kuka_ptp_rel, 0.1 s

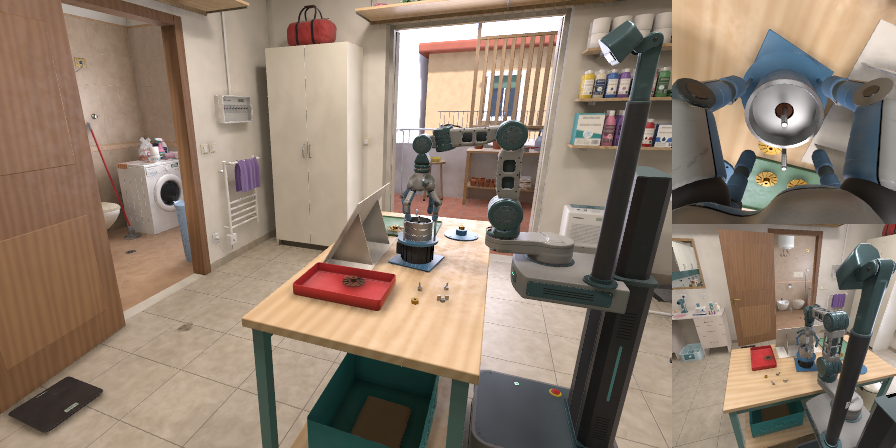R joints -10 9 -6 110 1 76 27, 520 35 199, 0 0 -100, 89 -45 0, 115, tips 0 -68 158, 67 0 157, 0 67 158, -67 0 157. Torso joints 580. Base. Camera 291 1434 585, 36 -88 -29, -93 -38 -1

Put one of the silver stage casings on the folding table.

PTP_REL {A1 -0.02, A2 0.03, A3 0.20, A4 0.84, A5 -0.03, A6 -1.03, A7 0.03}
GRIP(115.5)
